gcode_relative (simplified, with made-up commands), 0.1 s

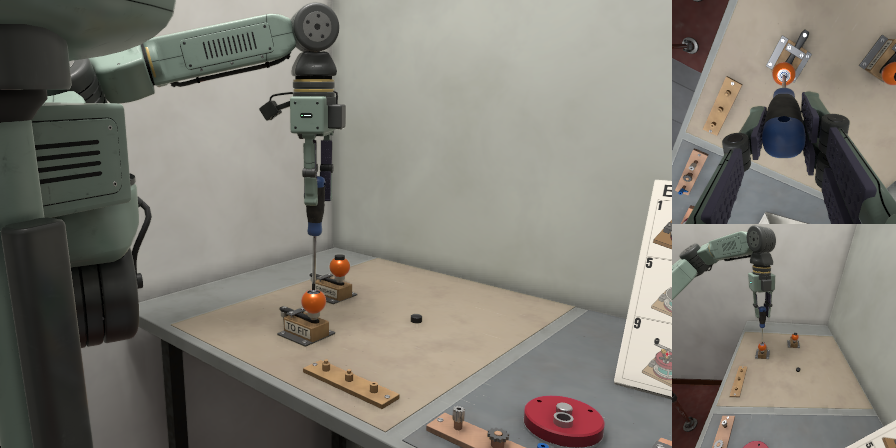R 674 21 250, 0 0 -100, 95 31 0, 29. Camera -93 -492 409, 83 51 -22, 52 -85 0

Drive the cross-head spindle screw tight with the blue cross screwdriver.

G91 G1 X-0.7 Y0.0 Z0.0 A0.0 B-0.2 C-10.9 S20.1
